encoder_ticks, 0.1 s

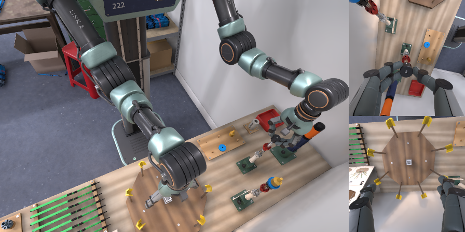R joints 41 -15 61 -11 -103 -83, 611 -110 1038, 0 0 -100, 0 100 0, 126, tips 0 -75 146, 12 74 147, -12 74 147. L joints 40 8 69 6 -109 7, 605 302 1059, -1 0 -100, -98 -18 1, 18, tips 0 19 145, 12 -17 147, -12 -16 146. Torso joints 897. Base. Camera 709 -212 1633, -47 32 -82, 44 89 9
2516,1880,2743,1919,878,1107,126,0,-75,146,12,74,147,-12,74,147,2501,2139,2832,2122,803,2130,18,0,19,145,12,-17,147,-12,-16,146,897,0,0,2048

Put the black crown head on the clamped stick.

2516,1880,2743,1919,878,1107,126,0,-75,146,12,74,147,-12,74,147,2499,2138,2825,2121,813,2129,3,0,9,142,12,-10,144,-12,-9,143,897,0,0,2048
